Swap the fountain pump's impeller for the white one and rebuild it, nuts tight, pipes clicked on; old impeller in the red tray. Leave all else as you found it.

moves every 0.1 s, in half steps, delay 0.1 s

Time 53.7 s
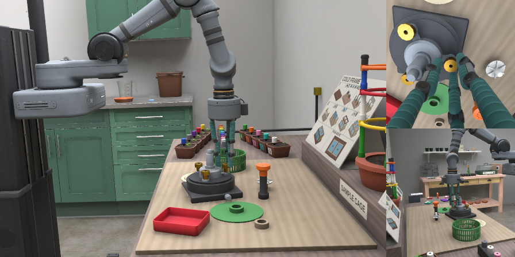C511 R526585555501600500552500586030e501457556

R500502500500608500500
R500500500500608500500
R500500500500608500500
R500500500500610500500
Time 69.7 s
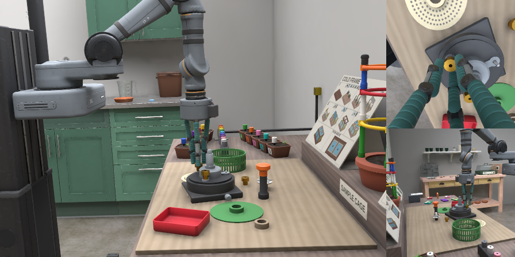C511 R504585561500600500583499556023e496453560

R500500500498396499500
R501500498498396499500
R501500498500396500500
R501500498497396501500
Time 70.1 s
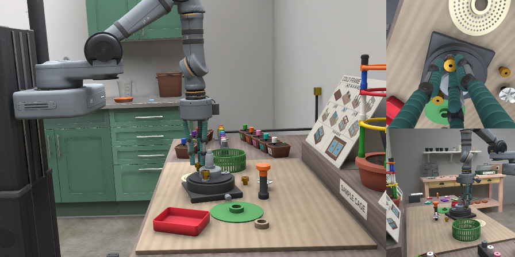C511 R504585562501600500519499598023e495453560

R501500498498396499500
R501500498498396499500
R501500498498398499500
R501500498498396499500
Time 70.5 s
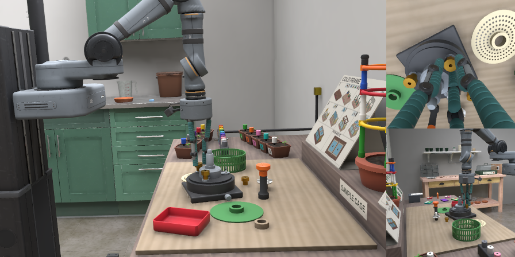C511 R504585562500600501443500582023e495453560

R503500499498396499500
R503500499498396499500
R503500499498398499500
R503500499496396499500
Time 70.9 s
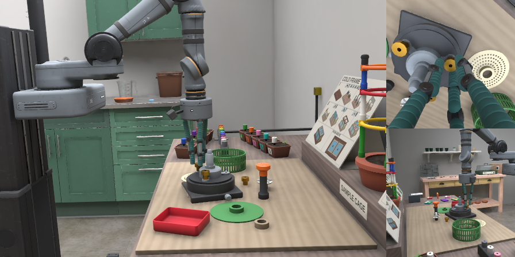C511 R504585562500600501401500517023e495453559

R503500499496396499500
R503500499498396499500
R503500499498398499500
R503500499498396499500
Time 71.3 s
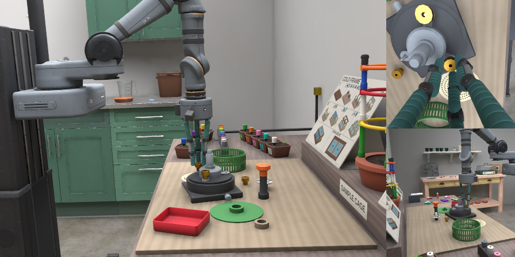C511 R504585561500600501419500441023e496453560

R503500499499396497500
R503500499499402497500
R503500499498436499500
R504500499498478499500
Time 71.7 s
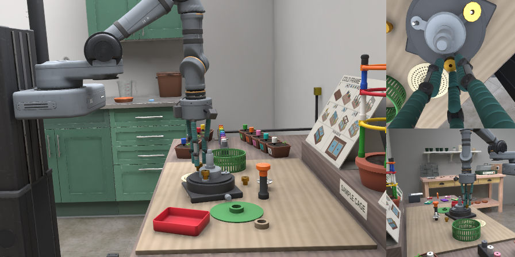C511 R504585561500600501484501401023e495453559

hold
hold
R503500499499462497500
R503500499499422497500
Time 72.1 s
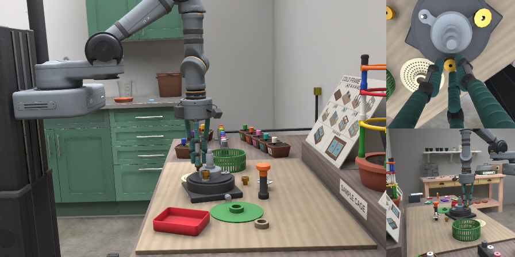C511 R504585561499600500494500400023e496453560

R503500499499406497500
R504500499499406497500
R504500499499404497500
R504500499499404497500
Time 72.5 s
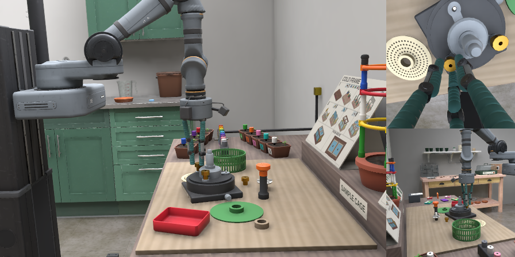C511 R504585561500600500556500417023e495453559

R504500499499404497500
R503500499499404497500
R503500499499406497500
R503500499499406497500
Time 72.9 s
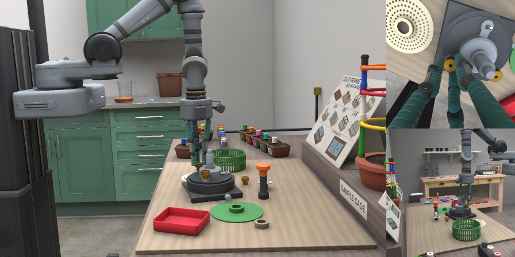C511 R504585561500600500597501476023e495453559

R504500499499404497500
R504500499499404497500
R504500499499406497500
R504500499499412497500
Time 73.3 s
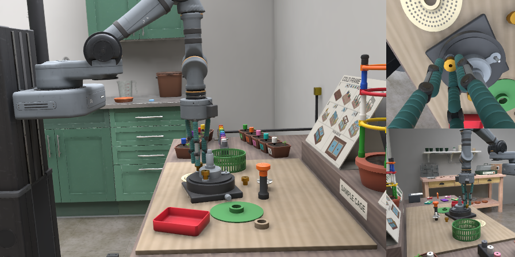C511 R504585561499600500588500547023e495453559

R504500499499444497500
hold
hold
hold
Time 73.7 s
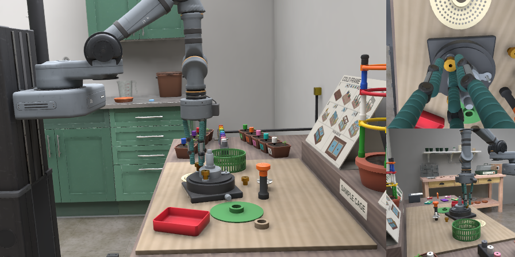C511 R504585561499600500561500580023e495453559

R500500500500500500500
hold
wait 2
R500500500500500500500
hold
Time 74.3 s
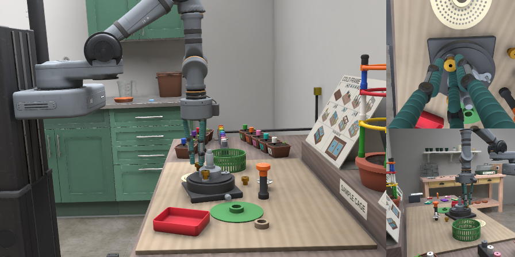C511 R504585561499600500560500580023e495453559

hold
hold
R500500500500500500510
R500500500500500500507
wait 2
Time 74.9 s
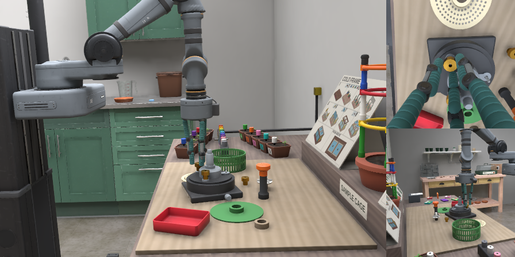C511 R504585561499600500560500580030e495453559

R500500500500512500500
R500500500499552497500
R503500499499590497500
R503500499500606500500
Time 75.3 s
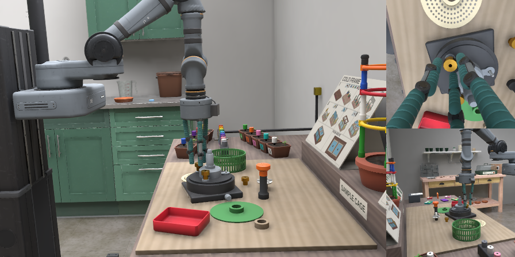C511 R504585561500600500578500562031e495452560

R500500500502608501500
R500500500500606500500
R499500497500606500500
R500500500500606500500
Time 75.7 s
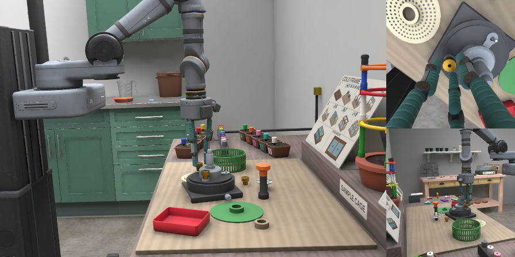C511 R504584561500600500599500486031e496452560

R500502500500606500500
R500500500500604500500
R500500500501604498500
R498500499501606498500
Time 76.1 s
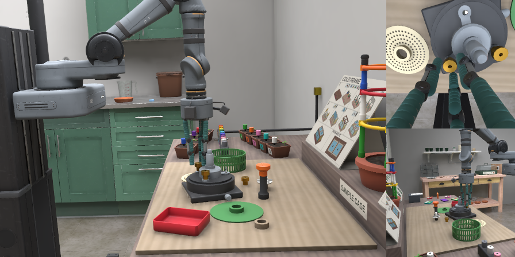C511 R505585561500600500558500419031e496452560

R498500499502606501500
R500500500502606501500
R499502502500604500500
R498502499500606500500
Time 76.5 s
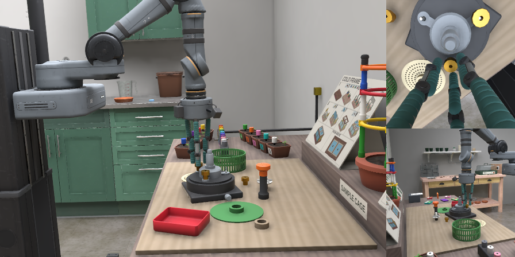C511 R504585561500600500481500402031e496452560

R498500499500606500500
R500500500502606501500
R499500502502604501500
R500502500500606500500
